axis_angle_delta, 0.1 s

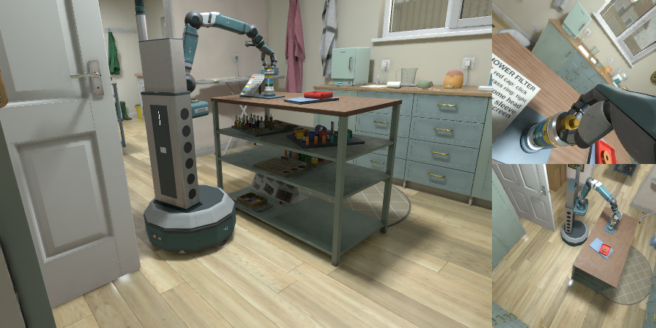R 525 -277 1013, -3 -8 -100, 90 -43 1, 27, tips 15 23 124, 21 65 125, 4 66 126. Base. Camera -1295 -1373 1050, 77 55 -30, 57 -82 -4

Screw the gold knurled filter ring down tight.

position: -0.1 -0.2 0.0; rotation: 0.52 -0.27 -0.81 9.2; gripper: 1.2; thumb: 0.1 1.1 -0.2; index: -0.1 -0.5 -0.1; middle: 0.0 -0.7 -0.2
base: 0.0 0.0 0.0
